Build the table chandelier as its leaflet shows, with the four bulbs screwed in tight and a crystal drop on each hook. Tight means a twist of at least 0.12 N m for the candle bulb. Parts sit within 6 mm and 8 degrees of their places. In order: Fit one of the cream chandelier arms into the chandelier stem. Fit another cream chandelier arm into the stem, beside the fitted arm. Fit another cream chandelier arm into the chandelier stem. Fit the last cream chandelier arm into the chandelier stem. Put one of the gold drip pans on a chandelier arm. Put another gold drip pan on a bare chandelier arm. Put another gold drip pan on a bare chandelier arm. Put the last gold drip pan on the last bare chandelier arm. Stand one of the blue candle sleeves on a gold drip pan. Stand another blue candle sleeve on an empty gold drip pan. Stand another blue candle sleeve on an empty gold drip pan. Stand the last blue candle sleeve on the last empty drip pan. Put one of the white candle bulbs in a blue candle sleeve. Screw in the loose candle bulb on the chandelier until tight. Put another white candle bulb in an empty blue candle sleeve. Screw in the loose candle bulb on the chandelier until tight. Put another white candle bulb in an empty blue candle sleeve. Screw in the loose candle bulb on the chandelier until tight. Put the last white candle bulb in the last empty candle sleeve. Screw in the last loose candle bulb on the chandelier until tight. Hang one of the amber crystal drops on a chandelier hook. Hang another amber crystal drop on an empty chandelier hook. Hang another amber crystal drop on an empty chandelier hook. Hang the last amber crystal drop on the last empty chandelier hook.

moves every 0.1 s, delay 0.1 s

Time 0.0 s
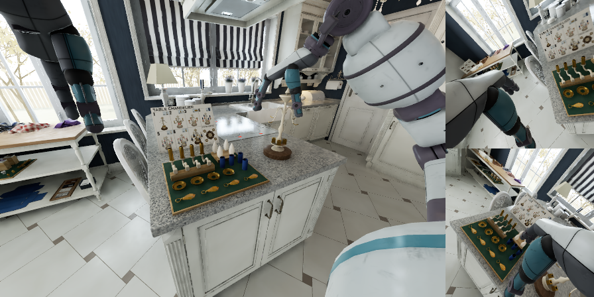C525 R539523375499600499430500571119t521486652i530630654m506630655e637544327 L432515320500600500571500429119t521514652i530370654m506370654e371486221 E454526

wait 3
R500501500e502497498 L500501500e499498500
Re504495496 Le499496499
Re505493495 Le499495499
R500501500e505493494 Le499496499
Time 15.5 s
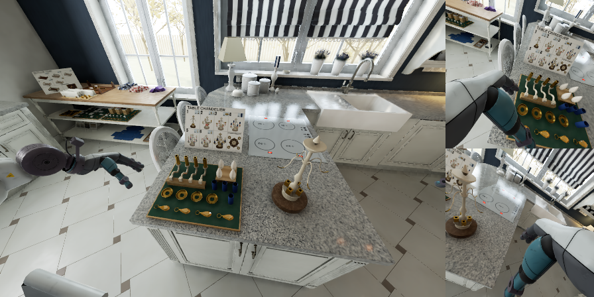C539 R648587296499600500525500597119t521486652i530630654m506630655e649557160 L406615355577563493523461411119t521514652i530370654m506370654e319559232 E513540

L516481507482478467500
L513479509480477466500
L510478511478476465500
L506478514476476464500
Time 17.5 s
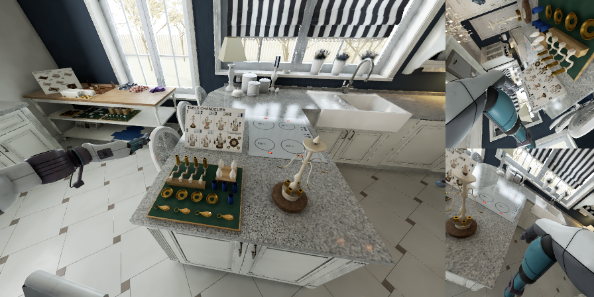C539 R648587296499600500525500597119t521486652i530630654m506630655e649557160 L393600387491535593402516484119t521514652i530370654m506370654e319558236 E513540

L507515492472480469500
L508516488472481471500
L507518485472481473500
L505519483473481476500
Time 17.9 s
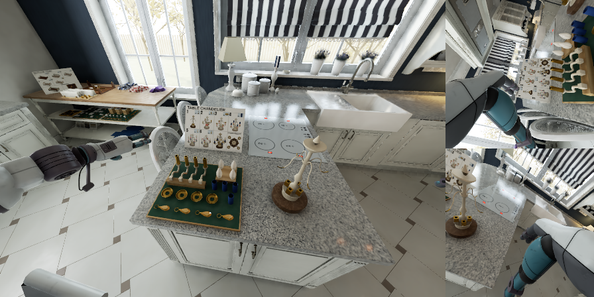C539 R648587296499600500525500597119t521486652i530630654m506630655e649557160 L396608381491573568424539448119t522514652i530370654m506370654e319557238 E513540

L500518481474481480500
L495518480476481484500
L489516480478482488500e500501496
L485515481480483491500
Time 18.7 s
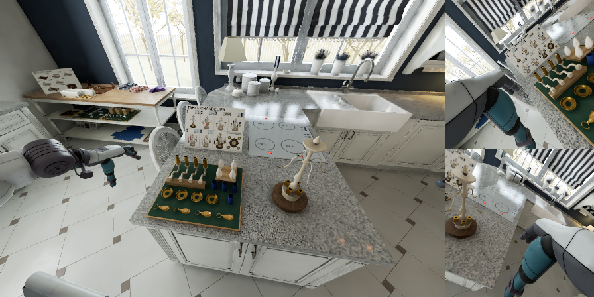C539 R648587296499600500525500597119t521486652i530630654m506630655e649557159 L385622363499599513472512405119t521514652i530370654m506370654e319556234 E513540

L483506488490491499500e500503494
L486504489492492499500
L489505490493494500500
L492502493495495500500
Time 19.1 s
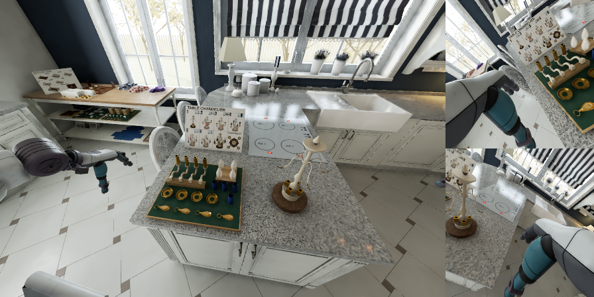C539 R648587296499600500525500597119t521486652i530630654m506630655e649557159 L380623359500600503482503402119t521514652i530370654m506370654e319557232 E513540

L494502495497497500500
hold
hold
hold
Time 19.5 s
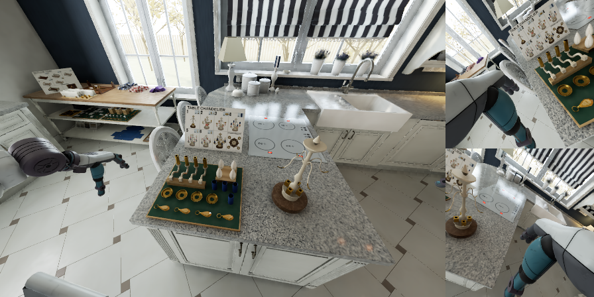C539 R648587296499600500525500597119t521486652i530630654m506630655e649557159 L379624357500600500484500401119t521514652i530370654m506370654e319556231 E513540

R497511498500494500500 L508501510500505500500t500497501i500503501m500503500
R494523496500486500500e496512495 L518503521499511500500t500494501i500506501m500507500
R492534495500476500500e494524494 L529505533499521500500t500491501i500509501m500510500e499489550
R492537496500470500500e494530498 L535506541500529500500t500490500i500510500m500511500e502488561
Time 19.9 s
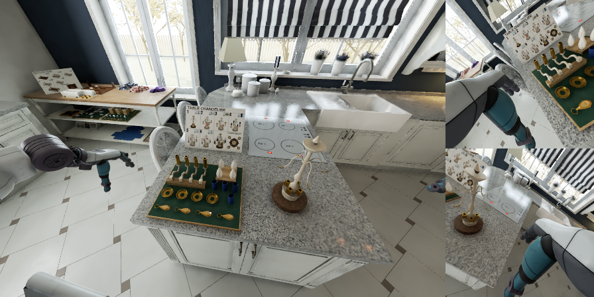C539 R646594296500600500507500600119t521486652i530630654m506630654e648562159 L386625366500600500470500405110t522507653i530377655m506377654e319554244 E513540

R492541495499469500500e496523500 L537509542500534499500t500490500i500510500m500510500e506488566
R491533496501470500500e499510502 L536504542500537499500t500489500i500510500m500510500
R492530495500475500500 L533506538500538499500t500489500i500510500m500511500
R493525495500482500500 L532506537500538499500t500489500i500510500m500511500
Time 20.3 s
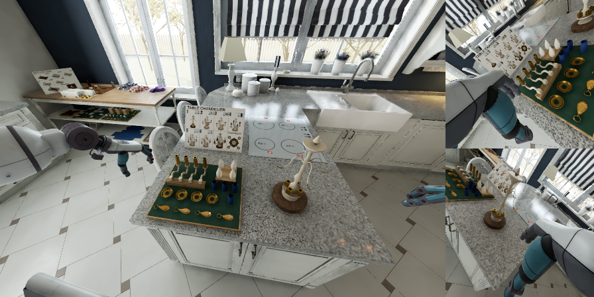C539 R642608293501600500466500594119t521486652i530630654m506630654e647567159 L400627381499600500427499431084t522494653i530390655m506390654e323548270 E513540

R495521496500488501500 L532508537500538499500t500489500i500511500m500511500
R497512498500494501500 L536507542500540499500t500489500i500511500m500511500
L538508544500541499500t500490500i500511500m500511500e544492583
L539509544500537500500t500491500i500511500m500511500e550497580
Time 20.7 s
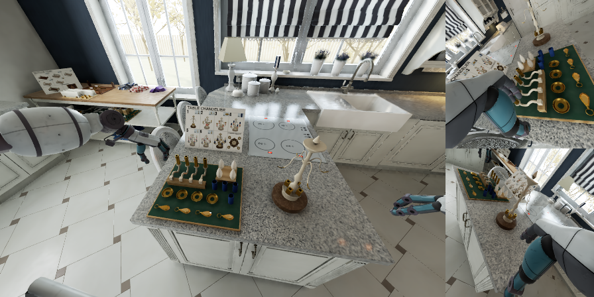C539 R641614292500600500456500590119t521486652i530630654m506630654e647567159 L414631397500600500402500480057t522481653i530404655m506404654e337544301 E513540

L536509541500531500500t500491500i500507500m500511500e551502569
L530508532500522500500t500491500i500506500m500505500e543505551
L521507522500514500500t500502500i500502500m500501500e532505534
L510505510501507500500t500495499i500508499m500503499
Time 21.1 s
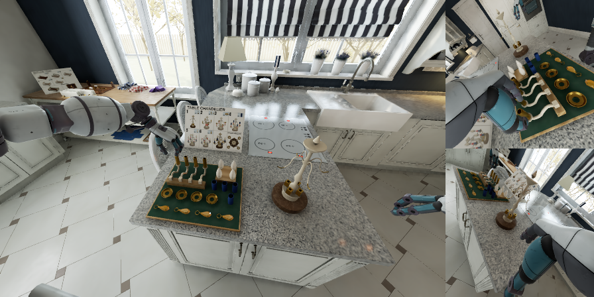C539 R641614292500600500457500590119t521486652i530630654m506630654e647567159 L427634410500600499401500515041t522474653i530413655m506412655e355545323 E513540

L503501503501502500500t499500500i500502500m500502500
Lt500496500i500501500
Lt500493499i500504499m500502500
Lt501484496i500510497m500506498
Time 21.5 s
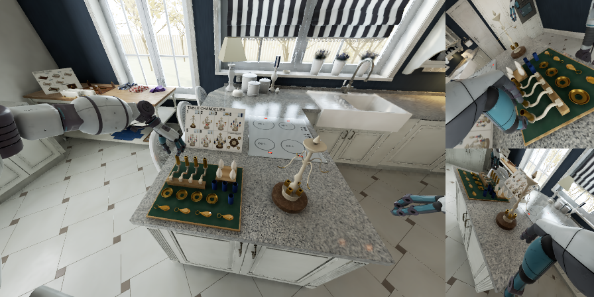C539 R641614292500600500457500590119t521486652i530630654m506630654e647567159 L428634411500600500401500516033t522469653i530416654m506415654e357545324 E513540

Lt500500501i500499500m500501500
Lt500505501m500498500
R500500500 Lm500496501
hold
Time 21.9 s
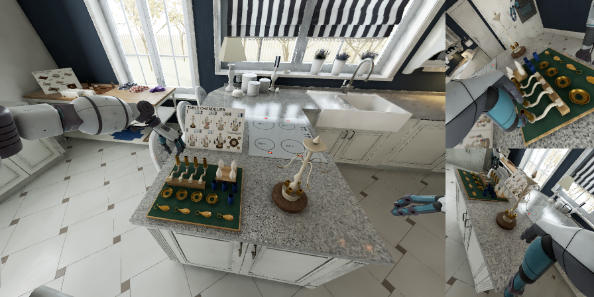C539 R641614292500600500457500590119t521486652i530630654m506630654e647567159 L428634410500600500401500516033t522469653i530416654m506415654e357545324 E513540

hold
L499500500
hold
L499500500
hold
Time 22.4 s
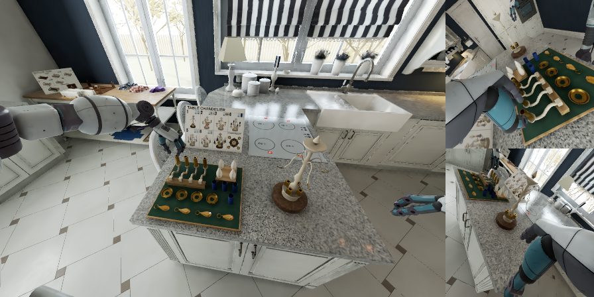C539 R641614292500600500457500590119t521486652i530630654m506630654e647567159 L428634410500600500401500516033t522469653i530415654m506415654e356545324 E513540

hold
L500501501
L502508502
L503515502
L503520501
L501519501
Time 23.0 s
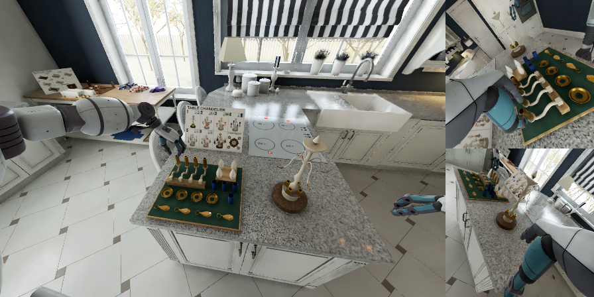C539 R641614292500600500457500590119t521486652i530630654m506630654e647567159 L428639411500600500401500516034t522469653i530415654m506415654e358548325 E513540

L501518500
L500516500e505504504
L500511500
hold
